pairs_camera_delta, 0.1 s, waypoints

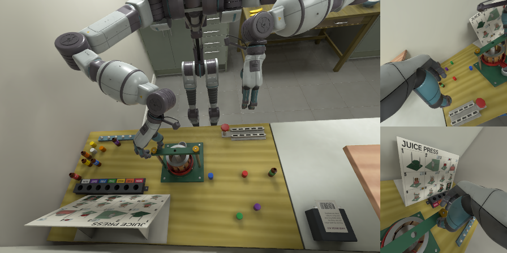R -162 102 764, 12 54 83, -85 49 -20, 36, tips 24 31 153, 34 88 154, 10 87 155. L 230 -118 709, 12 56 82, 3 -83 56, 59, tips 21 -18 153, 34 -98 155, 9 -98 155. Base. Camera 899, -13 -55 -82

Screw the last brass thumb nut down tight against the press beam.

R: position x=-1 y=-2 z=+1 rotation rx=-6.1 ry=-26.0 rz=-39.9 grip=+7 thumb thumb_x=-3 thumb_y=-5 thumb_z=+0 index index_x=+0 index_y=+3 index_z=+0 middle middle_x=+0 middle_y=+2 middle_z=+0 | L: position x=-1 y=-1 z=+0 rotation rx=+0.0 ry=+0.3 rz=+0.3 grip=+1 thumb thumb_x=+0 thumb_y=+0 thumb_z=+0 index index_x=+0 index_y=+0 index_z=+0 middle middle_x=+0 middle_y=+1 middle_z=+0 | base forward=+0 left=+0 turn_left=+0.0
